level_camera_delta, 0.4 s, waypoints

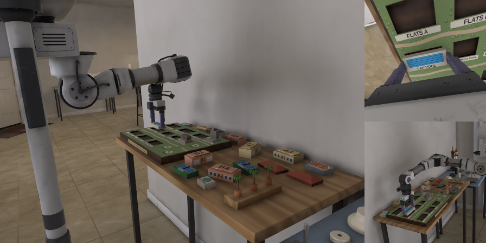R -141 297 1339, 0 100 0, 52 0 -85, 99. Base. Camera 1178, -1 21 98, 100 5 0

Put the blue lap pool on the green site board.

R499501503500501500491 B500500500
